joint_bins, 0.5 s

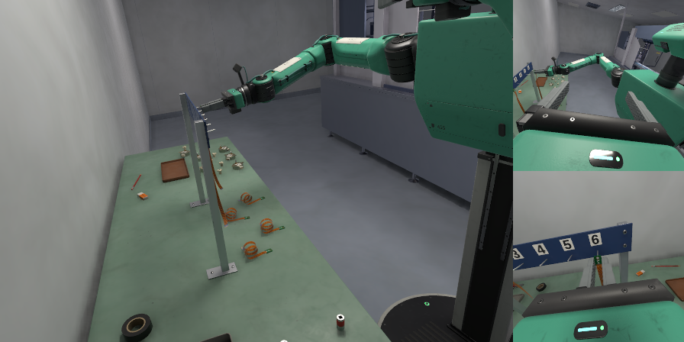R joints 70 97 -82 116 -8 -29 -80, 596 -590 367, 97 -18 -15, -18 -98 0, 14. L joints 65 29 -26 115 -46 70 -26, 398 48 610, -43 -90 -10, -90 43 -1, 110. Torso joints 704. Camera 915 474 596, -38 -84 -39, -89 45 -11

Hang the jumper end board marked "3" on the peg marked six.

128 126 129 125 129 129 127 1 128 128 128 128 128 128 128 255 128
